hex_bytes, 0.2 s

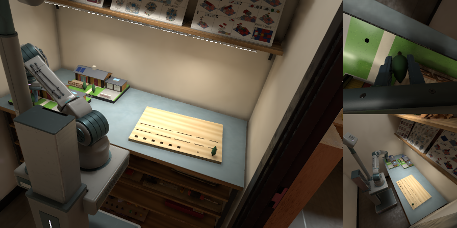R -686 796 1164, 0 100 -8, -98 -1 -21, 24. Base. Camera 854, 8 55 83, 99 -15 0

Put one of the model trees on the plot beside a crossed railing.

80C7FE81580678A7FFFDB800800800
